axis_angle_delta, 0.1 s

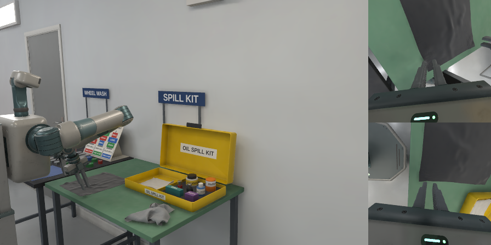R 355 -9 60, 29 -6 -96, 96 2 29, 18. L 386 284 61, -4 -46 -89, -18 -87 46, 18. Base. Camera -503 -1559 697, 73 66 -16, 67 -74 -1

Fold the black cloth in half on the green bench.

right position: 2.0 0.1 0.5; rotation: 0.16 0.99 -0.02 2.0; gripper: 2.2
left position: 1.6 -0.4 0.4; rotation: 0.24 -0.25 -0.94 10.1; gripper: 2.2
base: 0.0 0.0 0.0
